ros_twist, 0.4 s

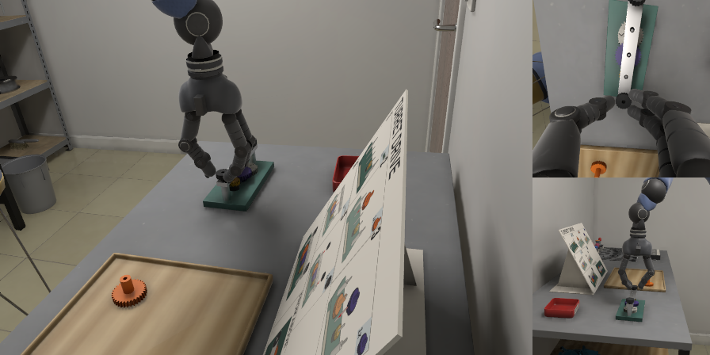R 706 -60 906, 0 0 -100, 96 -30 0, 21, tips 0 -22 177, 15 22 179, -15 22 178. Base. Camera 796 -805 1282, -1 88 -48, 100 -4 -8

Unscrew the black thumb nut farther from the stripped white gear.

twist: {linear: {x: 0.000, y: 0.003, z: -0.001}, angular: {x: -0.02, y: -0.02, z: -0.33}}
gripper: {position: 0.027}
thumb: {thumb_x: 0.000, thumb_y: -0.003, thumb_z: 0.000}
index: {index_x: 0.000, index_y: 0.006, index_z: -0.001}
middle: {middle_x: 0.000, middle_y: 0.003, middle_z: 0.000}
cmd_vel: {linear: {x: 0.000, y: 0.000}, angular: {z: 0.000}}
